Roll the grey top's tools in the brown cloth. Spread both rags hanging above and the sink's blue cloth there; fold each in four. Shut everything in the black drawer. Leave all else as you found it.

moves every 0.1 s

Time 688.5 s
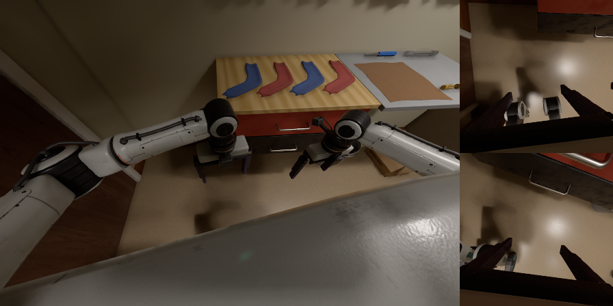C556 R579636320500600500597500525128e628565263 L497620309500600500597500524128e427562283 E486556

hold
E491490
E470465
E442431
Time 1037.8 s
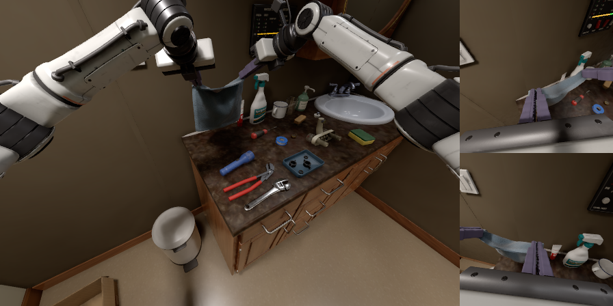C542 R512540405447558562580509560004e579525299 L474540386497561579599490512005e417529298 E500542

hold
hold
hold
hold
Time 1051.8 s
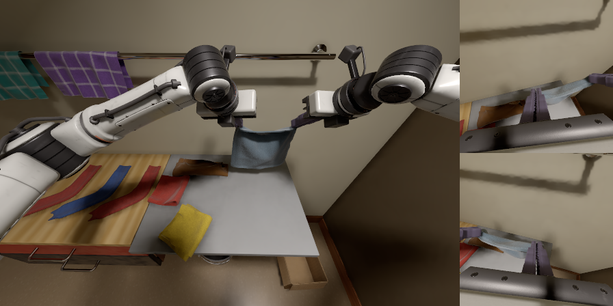C542 R553564358483571568598510514004e625530268 L509564358524571566597486480003e424542300 E500542

R504519511498500500500e498502504 L504518512498501499500e500506500
R504518509498500500500 L504519509498500499500
R503518500497500500500 L502518500497500500500
R501517491497500500500 L501517490497500500500
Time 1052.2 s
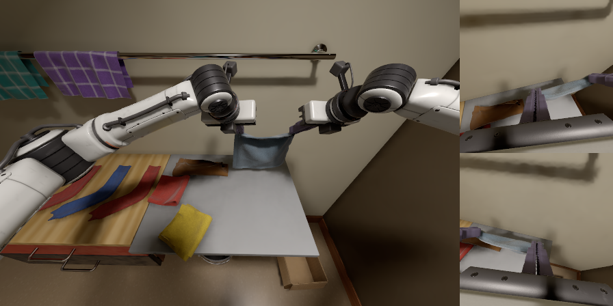C542 R555572359483574565599511513004e624532269 L510572360525574563597484480003e424545300 E500542

R500516485497500500500 L500517485497500500500
R500517483496500500500 L500517484497499500500
R500518483496500500500 L500517483496499500500
R500518483496500499500 L499517483496500500500
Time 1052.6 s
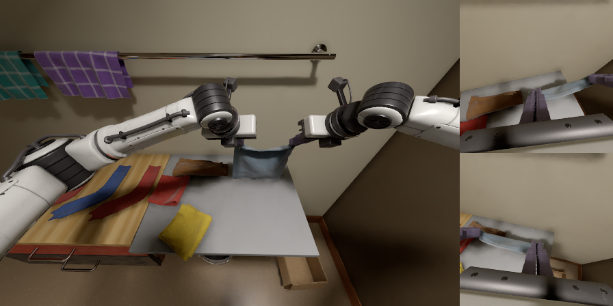C542 R555580352483578561599511513004e626534267 L510579353524576560597483482003e423549299 E500542

R500517483496500499500 L499517483496500500500
R500517483497500500500 L500518483496499500500
R500517483497500500500 L500517483496499501500
R499517483496501500500 L500517483496500501500
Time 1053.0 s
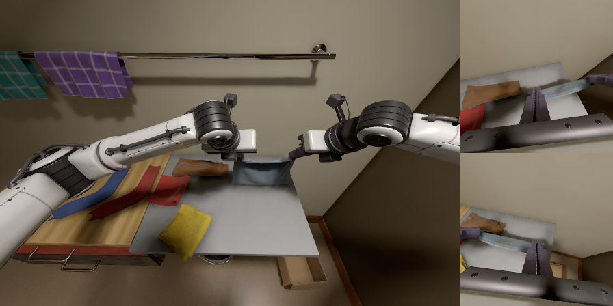C542 R555587345484580557599511512004e628536264 L510587345524580555597483483003e423554298 E500542

R500517483496501500500 L500517483497500500500
R500517483497500500500 L499517483497500500500e496507497
R500517483497500500500 L500517483496500500500e497505498
R500517483496500500500 L500517484496499500500
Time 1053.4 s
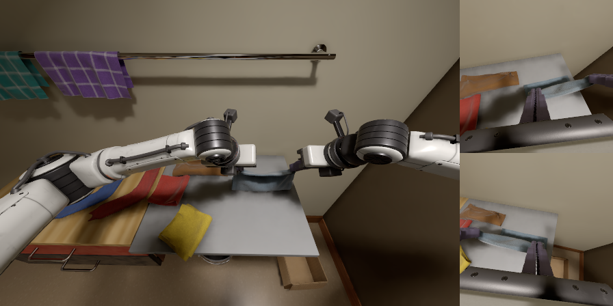C542 R555594338484583554599512510004e629538262 L510594339524582552597482484003e421557297 E500542

R500517483496500500500 L500518483496499500500
R499517483496500500500e503499496 L500517483497500500500
R499517483497500500500e503501495 L500517483497500500500
R500517484497501500500e503504495 L500517483496499501500
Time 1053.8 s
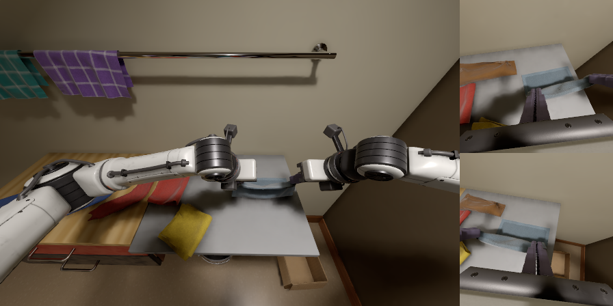C542 R555602329485586549599512509004e630539260 L510602330523585547597482485003e421561295 E500542

R500518483496501500500 L500517483496499501500
R500518483495500500500 L500518483496499501500
R500517483495501500500 L499518484496498501500
R500517483496501500500 L500517483495498501500
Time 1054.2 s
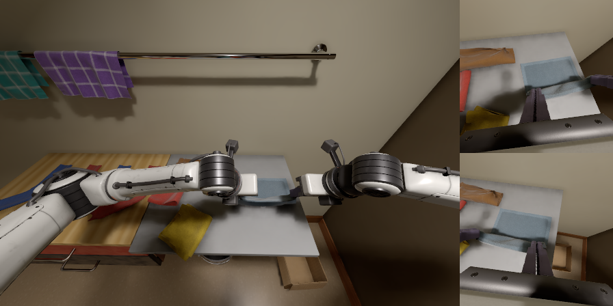C542 R554610322485589543599513507004e631541259 L510610323521588543598483488003e422565294 E500542

R500517483496501500500 L500517483495499501500
R499517483496501500500 L500517483496499501500
R499518483496500500500 L500517483496499500500
R500518483496500500500 L500517483496499500500
